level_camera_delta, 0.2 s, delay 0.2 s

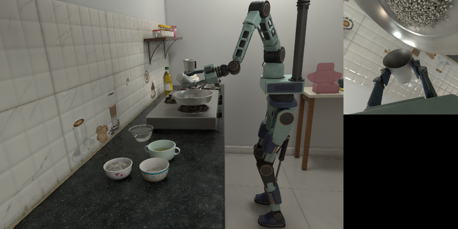R 64 226 1376, -95 23 20, 2 69 -72, 61. Base. Camera 501, -2 29 96, 100 6 0

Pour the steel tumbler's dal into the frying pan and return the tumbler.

R488511482558484480481 B500500500
